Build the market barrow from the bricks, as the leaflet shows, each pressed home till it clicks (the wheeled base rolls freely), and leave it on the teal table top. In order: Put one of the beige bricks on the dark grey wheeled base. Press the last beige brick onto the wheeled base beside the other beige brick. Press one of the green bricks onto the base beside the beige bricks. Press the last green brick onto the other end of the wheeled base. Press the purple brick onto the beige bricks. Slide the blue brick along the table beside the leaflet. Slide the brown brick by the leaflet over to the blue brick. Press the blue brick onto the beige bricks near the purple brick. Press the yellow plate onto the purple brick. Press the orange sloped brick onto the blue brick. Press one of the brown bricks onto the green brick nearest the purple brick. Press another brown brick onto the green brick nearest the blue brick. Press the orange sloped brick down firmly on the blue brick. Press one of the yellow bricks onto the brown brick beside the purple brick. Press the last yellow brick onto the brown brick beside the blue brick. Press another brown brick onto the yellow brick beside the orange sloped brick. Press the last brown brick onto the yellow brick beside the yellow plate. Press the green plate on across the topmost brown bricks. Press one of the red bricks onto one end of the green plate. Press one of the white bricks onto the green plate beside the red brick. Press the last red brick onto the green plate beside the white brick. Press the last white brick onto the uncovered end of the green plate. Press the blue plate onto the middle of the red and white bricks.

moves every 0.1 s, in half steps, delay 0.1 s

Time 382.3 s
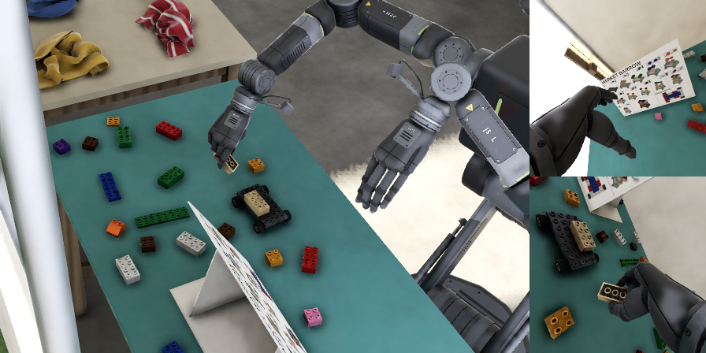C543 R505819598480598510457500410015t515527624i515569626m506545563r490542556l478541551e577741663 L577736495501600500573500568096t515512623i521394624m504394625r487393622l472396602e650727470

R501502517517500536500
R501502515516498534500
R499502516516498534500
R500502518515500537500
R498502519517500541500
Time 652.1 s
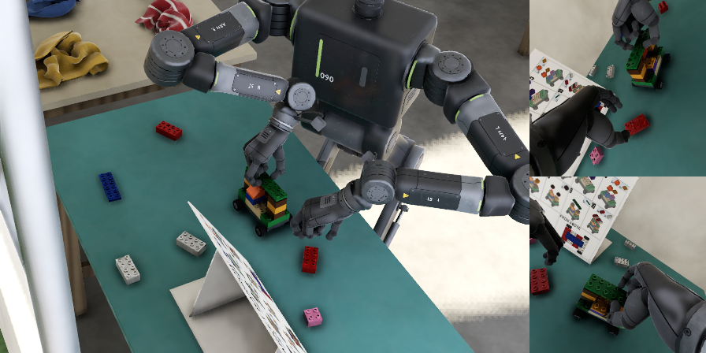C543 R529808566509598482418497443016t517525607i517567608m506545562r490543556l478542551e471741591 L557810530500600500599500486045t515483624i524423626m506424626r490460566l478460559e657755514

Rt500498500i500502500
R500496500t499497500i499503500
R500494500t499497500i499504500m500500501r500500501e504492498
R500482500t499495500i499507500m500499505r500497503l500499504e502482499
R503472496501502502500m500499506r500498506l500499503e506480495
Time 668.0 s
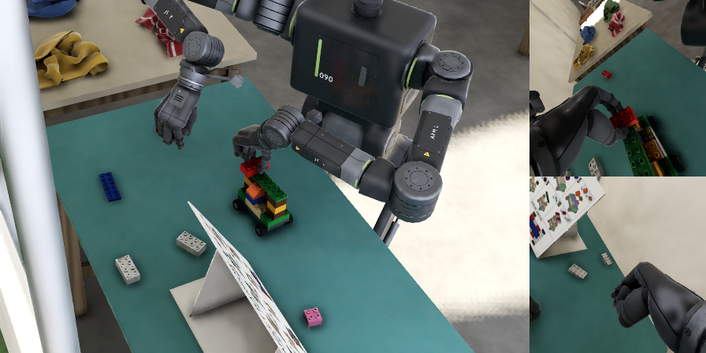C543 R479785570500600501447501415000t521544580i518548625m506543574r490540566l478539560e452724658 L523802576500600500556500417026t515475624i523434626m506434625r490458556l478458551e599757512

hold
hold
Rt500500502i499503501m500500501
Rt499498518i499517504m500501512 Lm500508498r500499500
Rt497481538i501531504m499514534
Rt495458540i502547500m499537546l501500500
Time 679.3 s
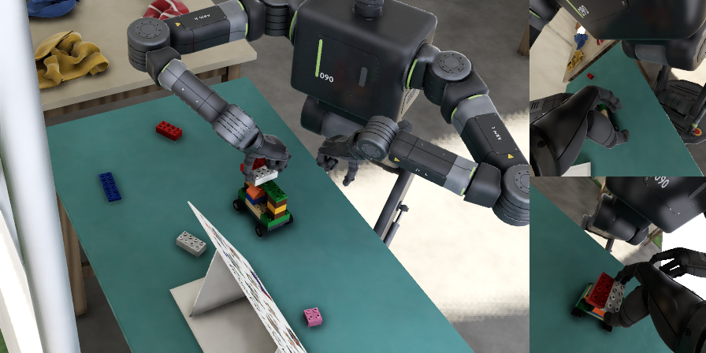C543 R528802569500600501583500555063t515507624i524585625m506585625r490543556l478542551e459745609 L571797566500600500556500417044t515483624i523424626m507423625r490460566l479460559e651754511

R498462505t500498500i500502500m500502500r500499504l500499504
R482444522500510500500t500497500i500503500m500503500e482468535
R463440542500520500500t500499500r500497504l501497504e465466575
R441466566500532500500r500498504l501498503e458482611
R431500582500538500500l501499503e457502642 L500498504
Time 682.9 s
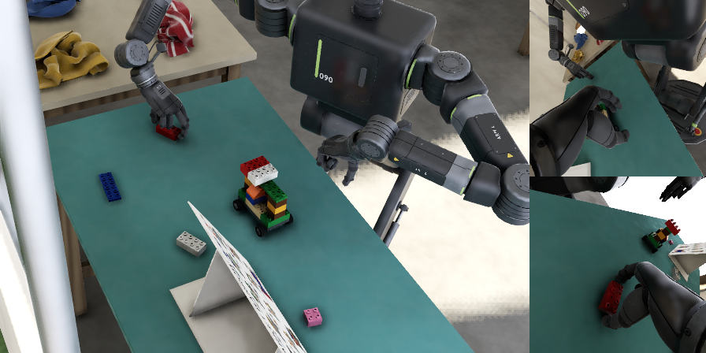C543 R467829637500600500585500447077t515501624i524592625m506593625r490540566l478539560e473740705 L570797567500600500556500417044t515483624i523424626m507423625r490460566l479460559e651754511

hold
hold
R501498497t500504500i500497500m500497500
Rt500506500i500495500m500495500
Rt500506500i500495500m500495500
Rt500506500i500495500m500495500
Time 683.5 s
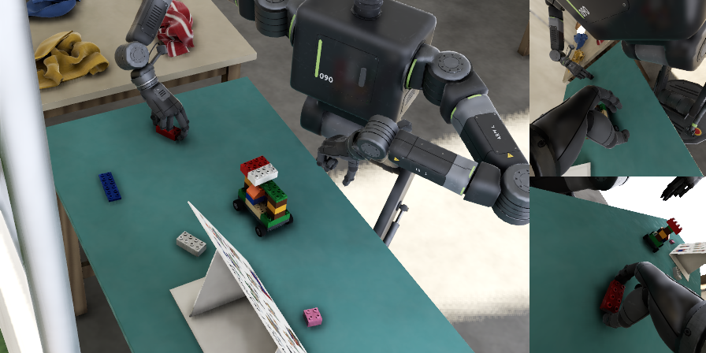C543 R467830637500600500585500447071t515504624i524590625m506590625r490540566l478539560e472740704 L571797567500600500556500417044t515483624i523424626m507423625r490460566l479460559e651754511

Rt500505500i500495500m500495500
Rt500505500i500495500m500495500
Rt499500500i501500500m500495500
Rt500509500i500496500m500497500l501501499
Rt501519499i499492500m500493499r500501498l501501498
Rt502528496i499488499m500490498r500500497l501500497
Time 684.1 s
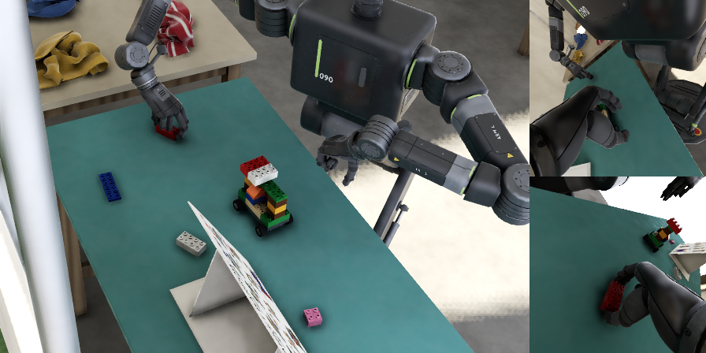C543 R467830637500600500585500447060t515509624i524584625m506584625r490540566l479539559e472740704 L571797567500600500556500417044t515483624i523424626m507423625r490460566l479460559e651754511

R501494497t502526496m500489498r500500497l501500497
R503478496502498499500t502526496i499486499m500487498r500500497
R508456489500496500500t501525496r500500497l501500498
R528440466500486500500r500500497l500500498
R550432443500476500500
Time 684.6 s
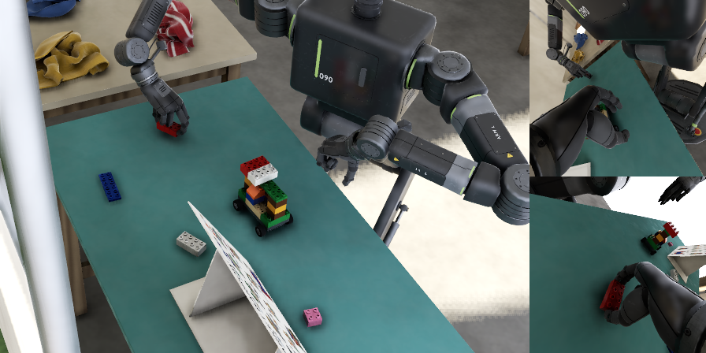C543 R468825636500600500586500448058t515511624i524584625m507584625r490540561l479539555e473740705 L570797567500600500556500417044t515483624i523424626m507423625r490460566l479460559e651754511

R564436425502468499500r500501497l500500498
R569444418502466499500
R570452415500464500500
R572454414499464498500r500501499l500501499
R573454416499464498500
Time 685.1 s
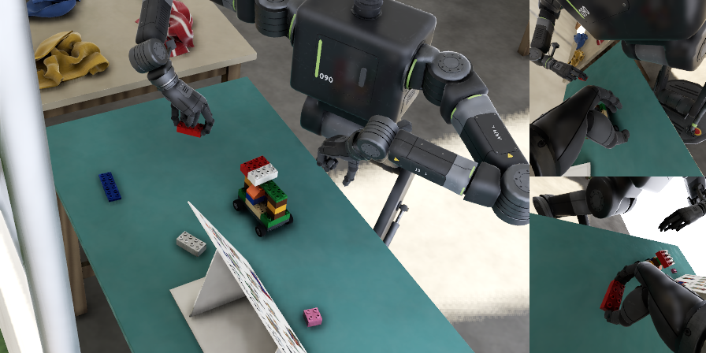C543 R484811617500600500597500474058t515511624i524584625m507584625r490541558l479539553e464742695 L571797567500600500556500417044t515483624i523424626m507423625r490460566l479460559e651754511

R575454415499464498500e441502382
R573456416500464500500t502526496r499501499l500501499
R572454414500464500500
R575456415500464500500
R573454416499464498500r500501499l500501499
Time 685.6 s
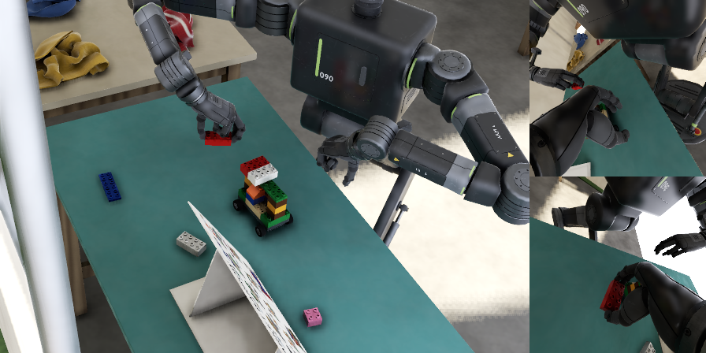C543 R502800596500600501600500506058t515511625i524584625m507584625r490542556l478541551e451742665 L571798566500600500556500417044t515483624i523424626m507423625r490460566l479460559e651753511

R571456417499464498500
R575456415499464498500e513480347
R575458415498464501500e528476349
R573464416498464501500e542476356
R570478420500464500500
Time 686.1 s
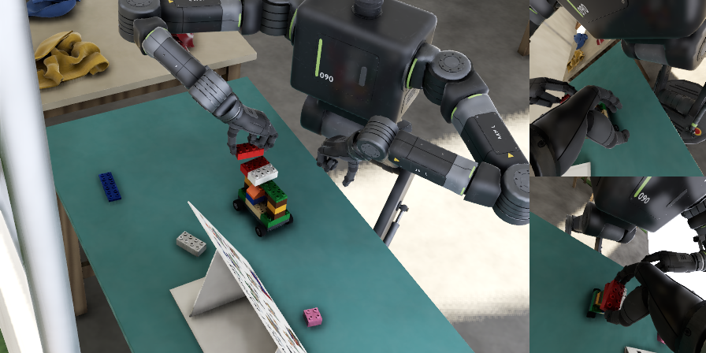C543 R520789575500600500593500537058t515511625i524584626m507584625r490543556l478542550e452738627 L571798566500600500556500417044t515483624i523424626m507423625r490460566l479460559e651753511

R566494429499468498500
R549518450499476498500
R528534471498486501500
R510528489498494501500
hold
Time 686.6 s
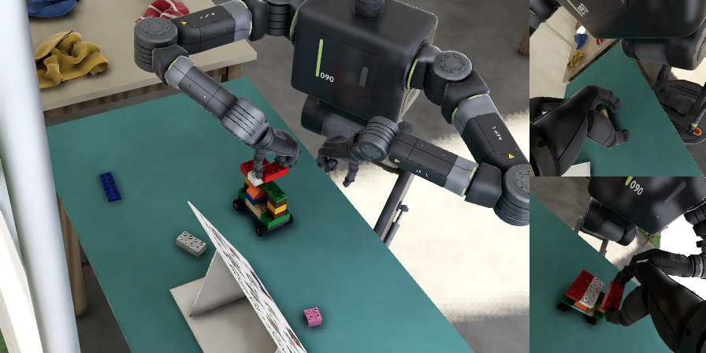C543 R532791561500600501583499555058t515511625i524584626m507584625r490543556l478542550e463740601 L571798566500600500556500417044t515483624i523424626m507423625r490460566l479460559e651753511

hold
hold
hold
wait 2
R499498507
hold
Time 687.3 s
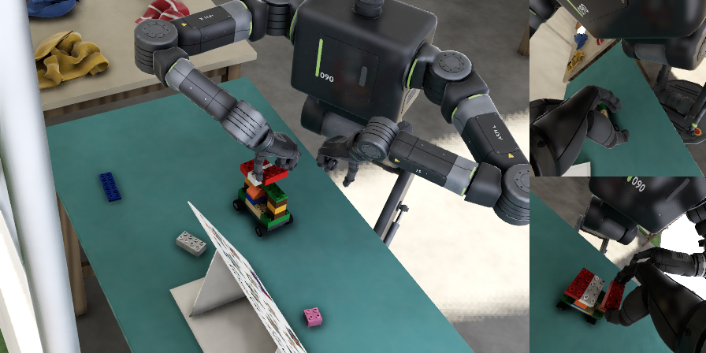C543 R532793561500600500583500556058t515511625i524584626m507584625r490543556l478542550e463741601 L571798566500600500556500417044t515483624i523424626m507423625r490460566l479460559e651753511

hold
hold
R498512505
R499524507500502500500e497506504
R500530509
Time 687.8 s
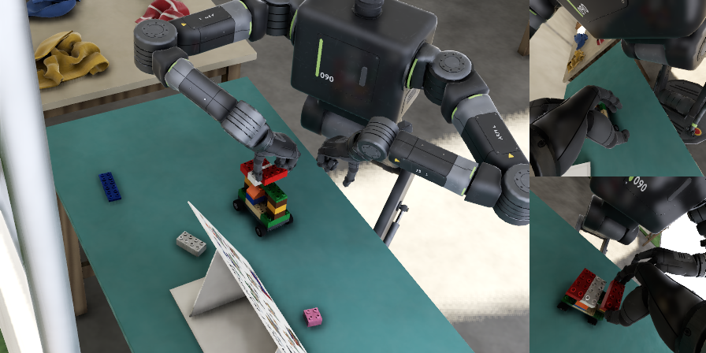C543 R532794562500600500583500556058t515511625i524584626m507584625r490543556l478542550e463741601 L571798566500600500556500417044t515483624i523424626m507423625r490460566l479460559e651753511

R500526504
R500520504
R499512503
R500508504
R500508504
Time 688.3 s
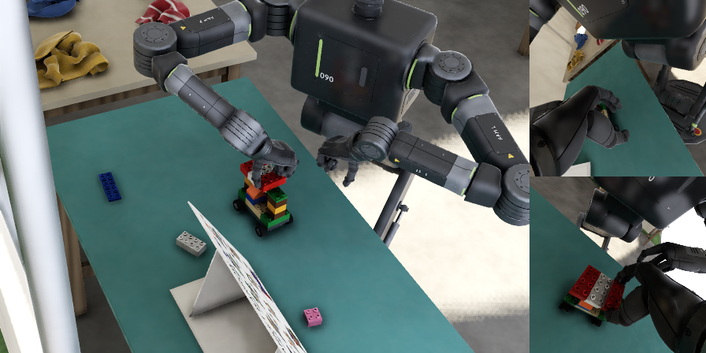C543 R532800562500600500583500555058t515511625i524584626m507584625r490543556l478542550e463744602 L571798566500600500556500417044t515483624i523424626m507423625r490460566l479460559e651753511

R499510503
R499510503
R499512503
R499514503
R498514501t503526496i499487499m499487498
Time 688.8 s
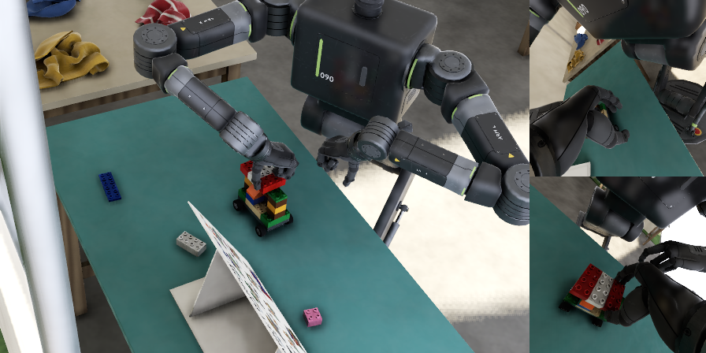C543 R532802562500600500583500555058t515511625i524583625m507584625r490543556l478542550e462745602 L571798566500600500556500417044t515483624i523424626m507423625r490460566l479460559e651753511

hold
hold
hold
hold
R497514504t504531494i499484498m499485497 L500470500
R496518502t504533493i499483498m499484496 L500444500
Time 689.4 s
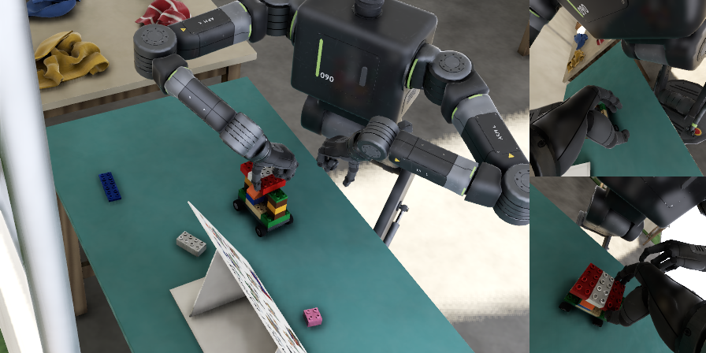C543 R532802562500600500583500555058t515511624i524584625m506584625r490543556l478542550e463745602 L571798566500600500556500417044t515483624i523424626m507423625r490460566l479460559e651753511

R495518503 L500434500
R496516502t501525496i499488499m500488498 L499444503
R496508502t500508500i500496500m500496500 L498466501
R500498500t500499500i500501500m500500501 L498486501
R500496500t500499500i500501500m500501500
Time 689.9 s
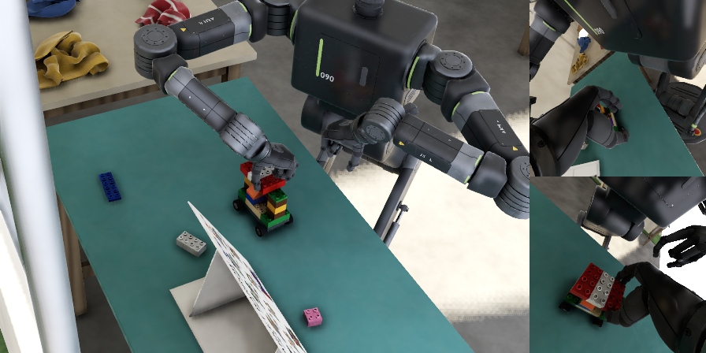C543 R532802562500600500583500555058t515510624i524584625m506584625r490543556l478542550e463745602 L571785566500600500556500417044t515483624i523424626m507423625r490460566l479460559e650748510

Rt500499500i500502500m500502500
R499496503t500498500i500502500m500502500
R499494503t500494500i500505500m500505500r500499502l500499501
R499480503t500492500i500507500m500507500r500497503l501497503e500484500
R497464499500504500500t500498500i500501500m500502500r500498506l500499504e497476504
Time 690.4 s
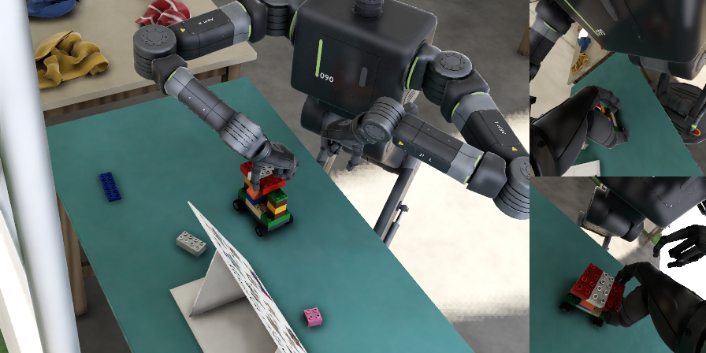C543 R532802562500600500583500555064t515508624i524587625m506587625r490543556l478542550e463745602 L571785566500600500556500417044t515483624i523424626m507423625r490460566l479460559e650747510

R476454487500520500500t500497500i500502500m500502500r500499504l501498504e487472519
R450456475500538500500l501499505
R430472465500554500500t500498500r500500502
R418494459500562500500r500500502l500501503
R415510457500566500500r500500502l500500502e473500555
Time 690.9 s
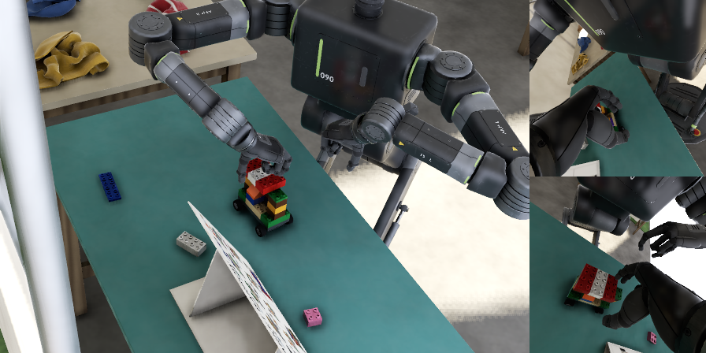C543 R523793558500600500594500535077t515501624i524592625m506592625r490540562l479539557e459740608 L571785566500600500556500417044t515483624i523424626m507423625r490460566l479460559e650747510

R414516455500566500500r500500502e479500548 Le500494500
R416520454498566501500r500500502e483504544
R416528454498566501500r500500502e486510540
R418544457498564501500e489514532
R424560461500560500500
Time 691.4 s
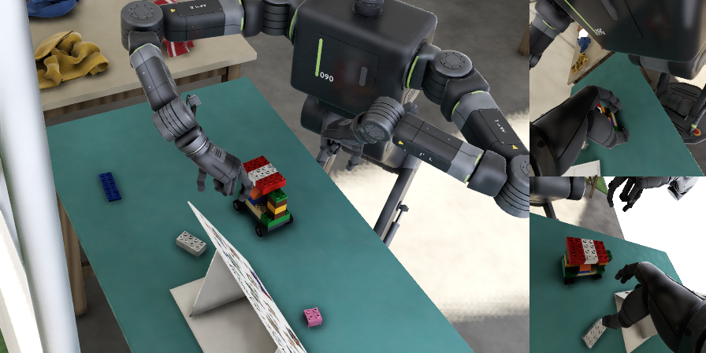C543 R504797547500600500599500484077t515500624i524592625m506592625r490540565l478539559e454741620 L571785566500600500556500417044t515483624i523424626m507423625r490460566l479460559e650746510

R441574469500548500500
R458580478499534503500
R477576489499520503500
R491562495
R497534499498502501500
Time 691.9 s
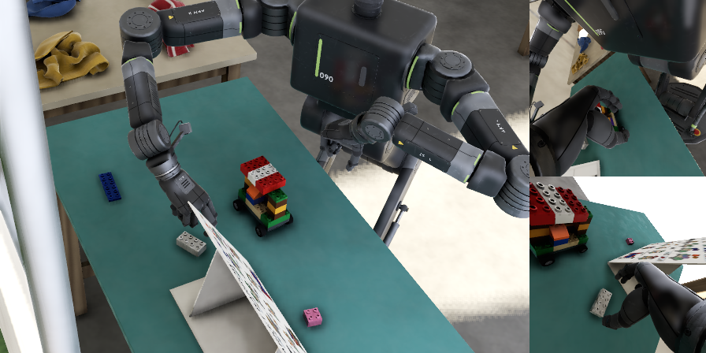C543 R488815538500600501583500444077t515500624i524592625m506592625r490540566l478539559e453749623 L571785566500600500556500417044t515483624i523424626m507423625r490460566l479460559e650747510

hold
R503500501
Re499492498 L501498502
hold
hold
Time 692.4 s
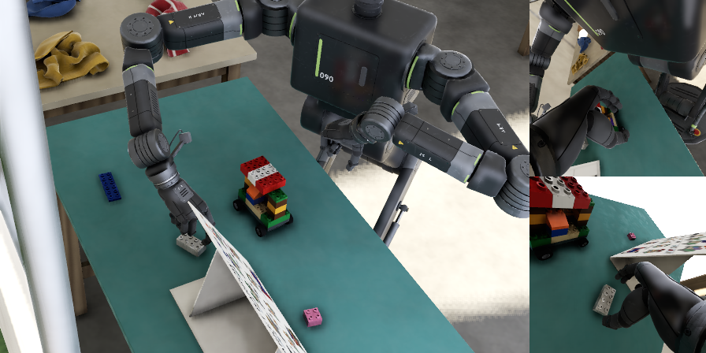C543 R487820538500600500582500443077t515500624i524592625m506592625r490540566l478539559e453751622 L571785566500600500556500417044t515483624i523424626m507423625r490460566l479460559e650747510

R501496502
hold
hold
L502498504
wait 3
R501514502
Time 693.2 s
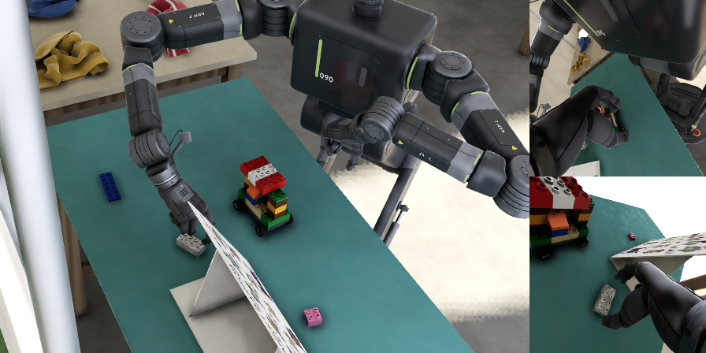C543 R487820538500600500582500443077t515500624i524592625m506592625r490540566l478539559e453750622 L571785566500600500556500417044t515483624i523424626m507423625r490460566l479460559e650747510

R503530501 L501498502
R503542501
R500540500
R501534502
R501522502t500503500i499497500m500497500
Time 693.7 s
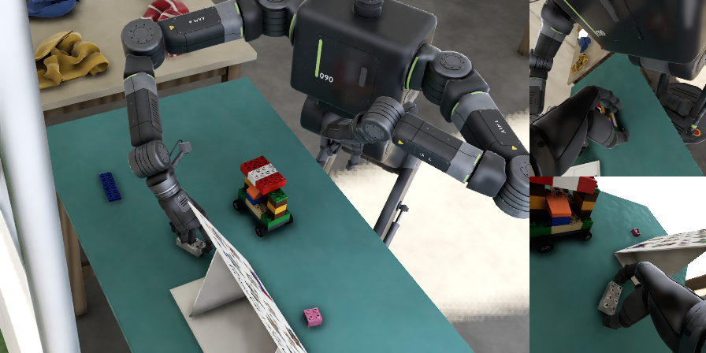C543 R487828538500600500582500443077t515500624i524592625m506592625r490540566l478539559e454754621 L571785566500600500556500417044t515483624i523424626m507423625r490460566l479460559e650747510

Rt500505500i499495500m500495500
Rt500505500i500495500m500495500
Rt500505500i500495500m500495500
Rt500505500i500495500m500495500 L501498502
Rt500505500i500495500m500495500
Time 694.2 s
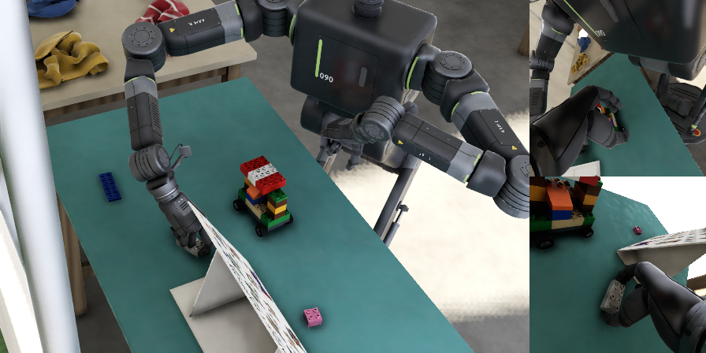C543 R488830538500600500582500443064t515507624i524586625m506586625r490540566l478539559e455756621 L571785566500600500556500417044t515483624i523424626m507423625r490460566l479460559e650747510

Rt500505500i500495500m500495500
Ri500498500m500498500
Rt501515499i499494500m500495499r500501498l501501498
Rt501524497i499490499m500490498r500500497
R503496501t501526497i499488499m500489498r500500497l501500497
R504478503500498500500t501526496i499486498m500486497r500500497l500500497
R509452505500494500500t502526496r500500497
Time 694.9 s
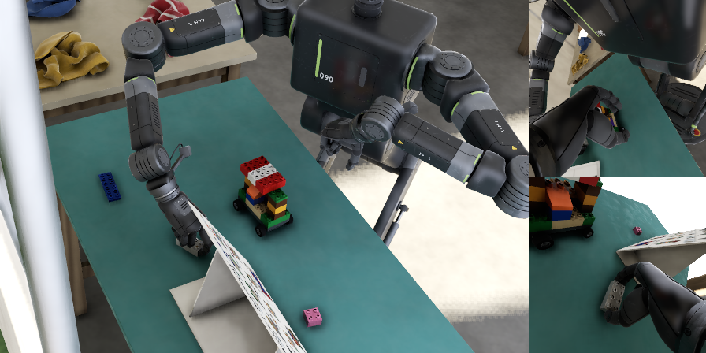C543 R488830538500600500582500443058t515510624i523583625m506583625r490540563l479539557e455756621 L571785566500600500556500417044t515483624i523424626m507423625r490460566l479460559e650747510

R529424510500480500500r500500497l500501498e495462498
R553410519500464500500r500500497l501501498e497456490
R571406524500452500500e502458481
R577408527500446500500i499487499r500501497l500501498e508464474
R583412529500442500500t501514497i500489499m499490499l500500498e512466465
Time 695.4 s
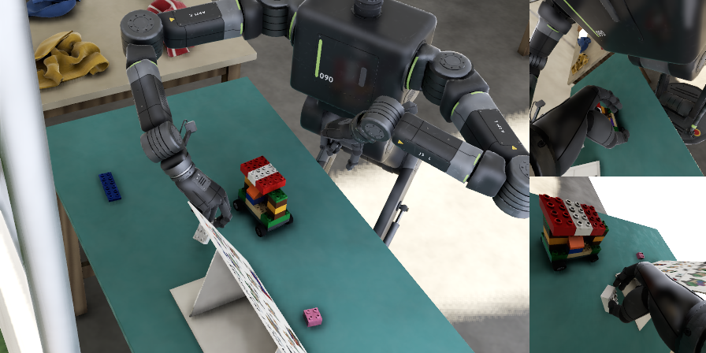C543 R498811542500600500594500466024t517532621i522571624m506571623r490540559l479541553e454748620 L571785566500600500556500417044t515483624i523424626m507423625r490460566l479460559e650747510

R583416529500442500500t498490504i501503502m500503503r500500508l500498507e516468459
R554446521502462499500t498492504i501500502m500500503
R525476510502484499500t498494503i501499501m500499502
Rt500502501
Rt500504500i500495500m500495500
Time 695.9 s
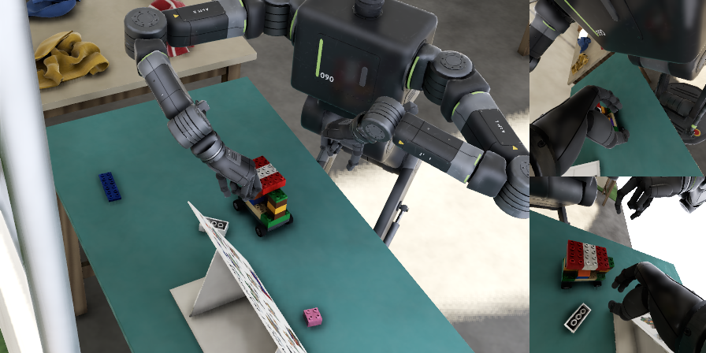C543 R512797546500600500600500498023t515529624i524567625m506567625r490540566l479539560e456742613 L571785566500600500556500417044t515483624i523424626m507423625r490460566l479460559e650747510

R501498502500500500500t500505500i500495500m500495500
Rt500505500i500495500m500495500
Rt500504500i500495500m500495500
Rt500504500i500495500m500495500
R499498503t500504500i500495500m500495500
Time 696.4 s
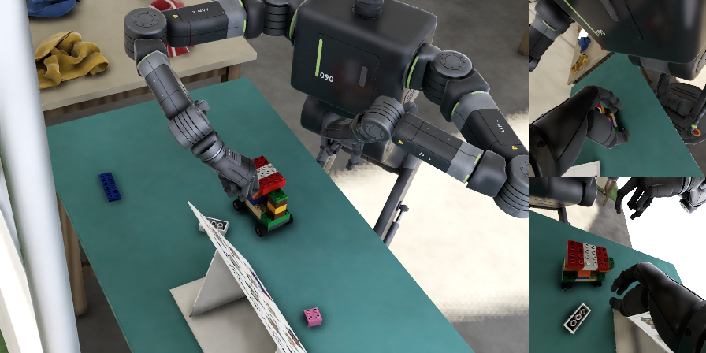C543 R512797546500600500600500498009t515536624i524559625m506560625r490540566l479539560e456742613 L571785566500600500556500417044t515483624i523424626m507423625r490460566l479460559e650747510

Rt500504500i500495500m500495500
Rt500504500i500496500m500496500
Rt499497501i500505502m500495497
Rt499480503i499523504m499488485
Rt500465502i498538501m499485466
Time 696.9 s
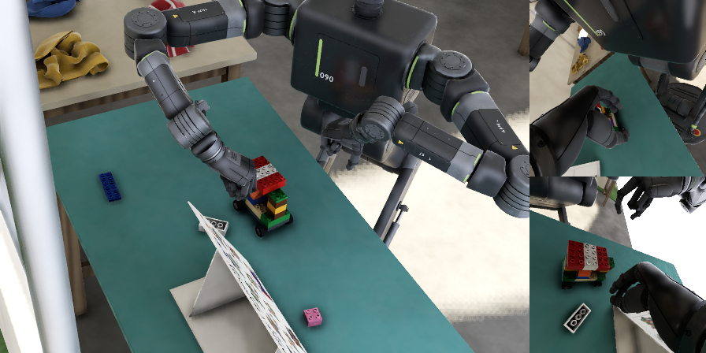C543 R512797547500600500600500498002t515538625i524558627m506551623r490540566l479539560e456742613 L571785566500600500556500417044t515483624i523424626m507423625r490460566l479460559e650747510

Rt501459499i495539497m500493458
Rt501469496i494525495m501501470
Rt500480496i494517495
Ri496508497m501501496
Rm500502497
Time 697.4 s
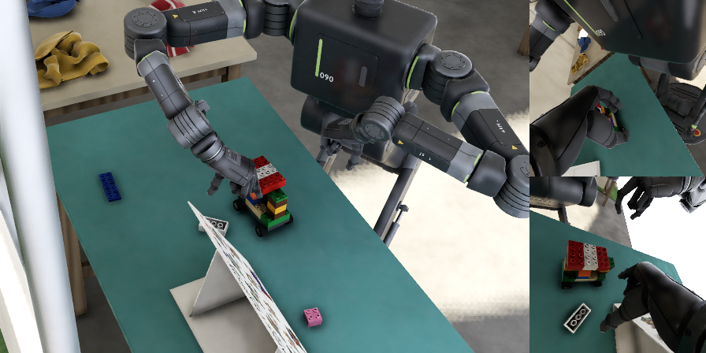C543 R512797547500600500600500498066t515490624i517601625m506542577r490540566l479539560e456742613 L571785566500600500556500417044t515483624i523424626m507423625r490460566l479460559e650747510

hold
R499500503502500499500t500503501i499497501
R493514503512504497500t500509501i500491501
R486530502524508495500i500495500
R478546504539514493500i500497499
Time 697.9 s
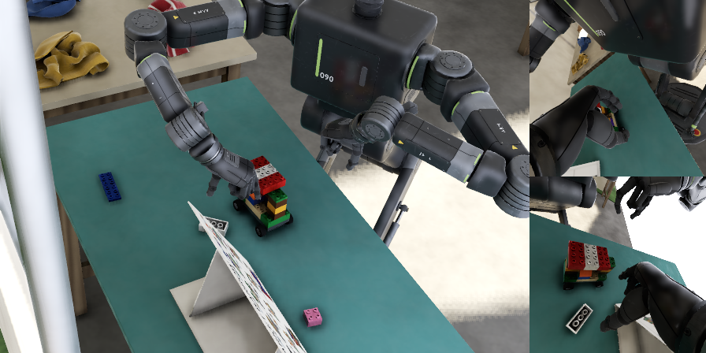C543 R511799547501600505600499496060t515494624i515596626m506544575r490540566l479539560e456742613 L571785566500600500556500417044t515483624i523424626m507423625r490460566l479460559e650747510

R473554504547516491500t500505500i500497500
R469560506551518491500t500505501i500494501m500500499l500500499
R469560506550516494500t500515501i500485501m501500497r500500498l500501498e531536454
R470558508549514496500t500504500i500497500m501500500r499500500l500501500
R474552506543512497500t500510500i500492500m500500498r500500498l500500499
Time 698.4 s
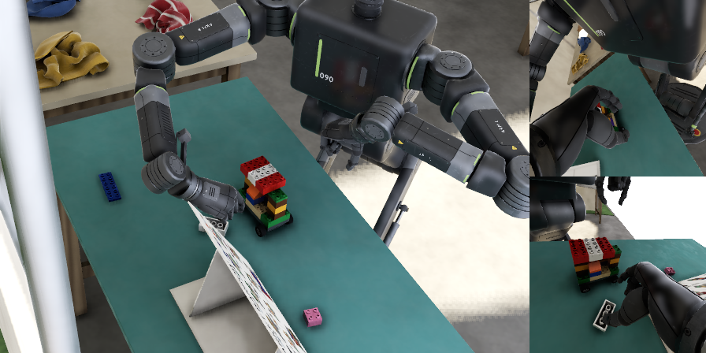C543 R504813549512589543598496481043t515507625i515585626m506544573r490540565l479539559e462751604 L571785566500600500556500417044t515483624i523424626m507423625r490460566l479460559e650747510

R480544505537510498500t500493499i500508499m500500502r500500501l500500501
R485534505529508500500
R491518504516504501500
hold
R499500503500500500500
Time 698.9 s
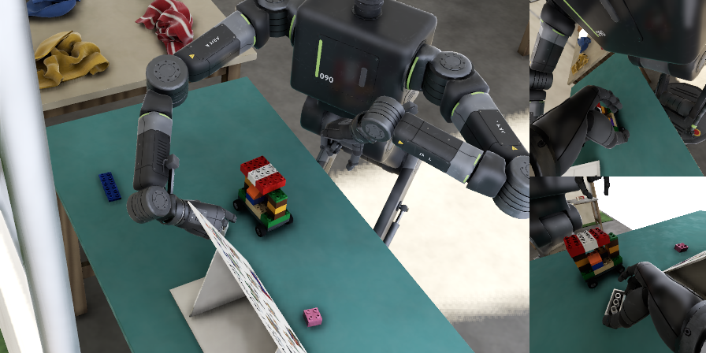C543 R500821551517576563597500474051t515502624i515592625m506544575r490540566l478539560e470760595 L571785566500600500556500417044t515483624i523424626m507423625r490460566l479460559e650747510

R501498502
hold
R501504502
R500518500500498500500
R500532500
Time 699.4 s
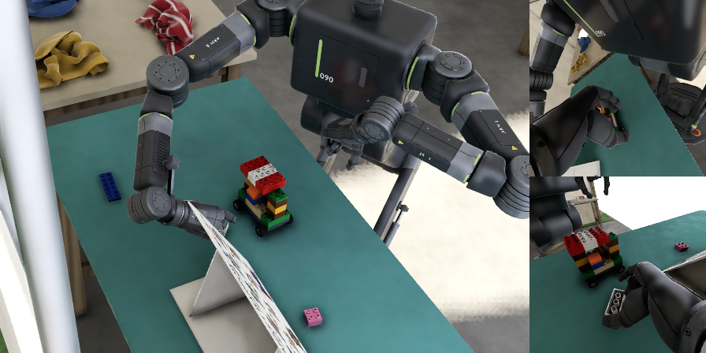C543 R500822551517576563597500474052t515501624i515592625m506544575r490540566l478539560e470760595 L571785566500600500556500417044t515483624i523424626m507423625r490460566l479460559e650747510

R501538502
R501536502
R499528503
R501516502t500506500i500494500
hold
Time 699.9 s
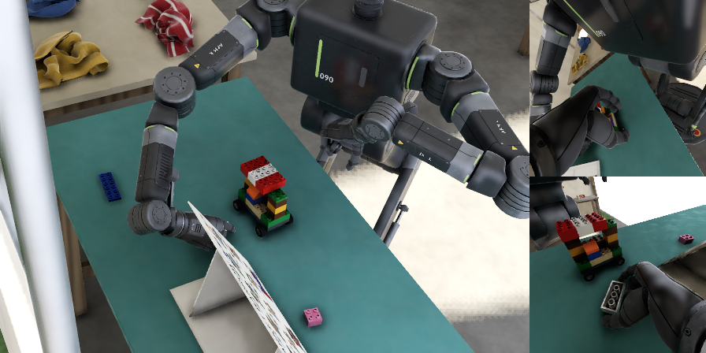C543 R500831551517575564597500475052t515501624i515592625m506544575r490540566l478539560e474766593 L571785566500600500556500417044t515483624i523424626m507423625r490460566l479460559e650747510

R501500502t500506500i500494500
Rt500505500i500494500
Rt500505500i500494500
Rt500500501i500499500
Rt500508500i500492500m500500499r500500499l501500499
Rt501517499i501484499m500500497r500500497l501500497
Rt501523497i502478497
Rm500500497r500500497l501500497
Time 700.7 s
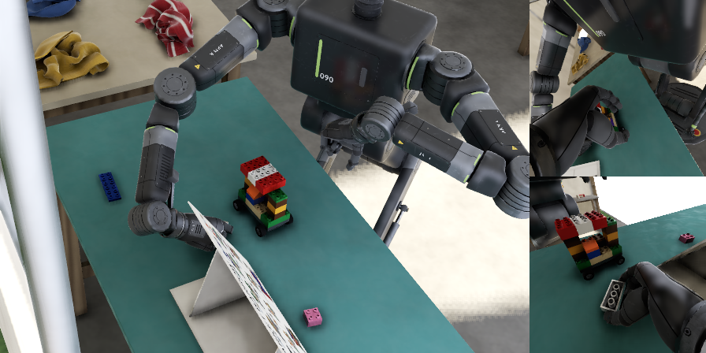C543 R500831551516575564597500475039t515509625i515583625m506544573r490540565l479539558e475766593 L571785566500600500556500417044t515483624i523424626m507423625r490460566l479460559e650747510

R501488502t501523497i502477497m500500497r500500497l500500498e497488499
R501472502m500500497l500500498e490476503
R495458507488500503500m500500497r500500497l500500498
R487452519472500507500
R482452531455500513500m500500497r500501497l500501498
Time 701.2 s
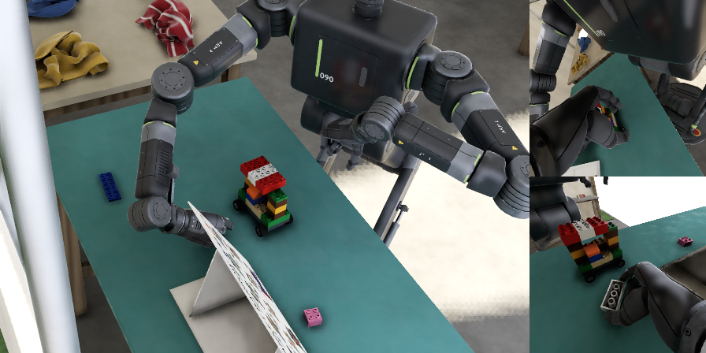C543 R500827551516577562597500475038t514510625i515583625m507544569r490540560l479540555e472762594 L571785566500600500556500417044t515483624i523424626m507423625r490460566l479460559e650747510

R479468539444500513500
R477484544436500515500m500500497r500501498l500501498
R478496546434500516500e443474636
R480500545434500516500m500501498r499501499l500501499e458482635
R480504545434500514500e472492640
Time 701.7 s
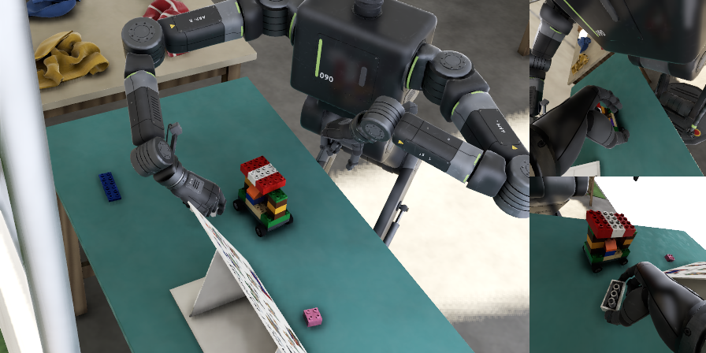C543 R494822558504598520597501475038t514510625i515583625m507544564r490541557l478541552e453752623 L571785567500600500556500417044t515483624i523424626m507423625r490460566l479460559e650747510

R477506544434500514500e485500640
R477508544434498516500t502522497m500500499r500501499
R477508544433498517500
R479510543433500517500
R480510541438500514500
